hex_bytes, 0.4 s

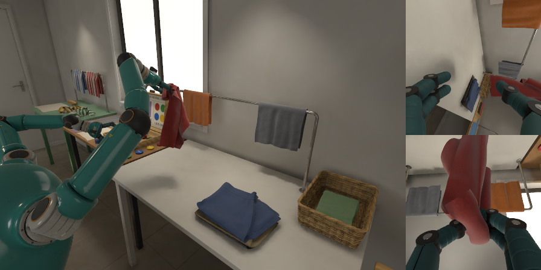R -159 178 1019, 54 57 61, -75 0 66, 1, tips 0 -9 143, 12 8 145, -12 11 146. L -464 439 1112, 89 42 18, 41 -91 9, 69, tips 0 43 145, 12 -42 146, -12 -43 147. Base. Camera 695, 0 36 93, 100 0 0

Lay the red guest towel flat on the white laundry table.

7E484A84F800800800FFF8008008008008008008008008007D284081F7957BA857715800800800800800800800800800800800800
